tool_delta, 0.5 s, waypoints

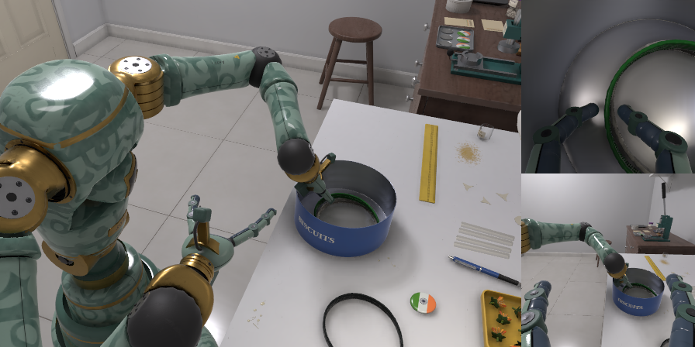R -34 385 382, 30 7 95, 95 -7 -30, 83, tips 0 -50 96, 0 49 97. L 137 652 679, 41 86 29, 58 0 -81, 14, tips 0 13 96, 0 -12 97. Camera 1436, 0 65 76, 100 0 0

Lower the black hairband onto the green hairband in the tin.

L517523441498500504501t500499500i500499500
